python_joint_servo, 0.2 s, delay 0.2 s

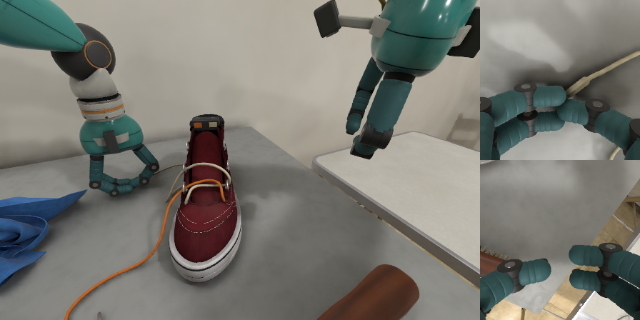R joints 74 70 -61 130 77 -88 115, 390 -204 952, 20 -2 -98, 77 -62 17, 14, tips 0 -16 129, 12 15 130, -12 15 131. L joints 99 31 -116 63 116 -55 147, 559 120 805, 1 -1 -100, 25 -97 1, 0, tips 0 7 129, 12 -4 130, -12 -3 130. Torso joints 480. Base. Head -12 30. Camera 197 -19 1060, 85 -18 -50, -21 -98 0
right.servo_j([1.293, 1.218, -1.060, 2.271, 1.351, -1.540, 2.000])
right.gripper.move(0.014)
right.move_thumb(0.000, -0.016, 0.129)
right.move_index(0.012, 0.015, 0.130)
right.move_middle(-0.012, 0.015, 0.131)
left.servo_j([1.729, 0.541, -2.017, 1.102, 2.021, -0.954, 2.572])
left.gripper.move(0.000)
left.move_thumb(0.000, 0.007, 0.129)
left.move_index(0.012, -0.004, 0.130)
left.move_middle(-0.012, -0.003, 0.130)
torso.move(0.480)
base.move(0.000, 0.000, 0.000)
head.move(-0.209, 0.526)

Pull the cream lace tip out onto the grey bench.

right.move_thumb(0.000, -0.015, 0.129)
right.move_middle(-0.012, 0.015, 0.130)
left.servo_j([1.746, 0.573, -2.033, 1.205, 1.997, -0.935, 2.635])
left.move_thumb(0.000, 0.006, 0.128)
left.move_index(0.012, -0.001, 0.128)
left.move_middle(-0.012, -0.002, 0.129)
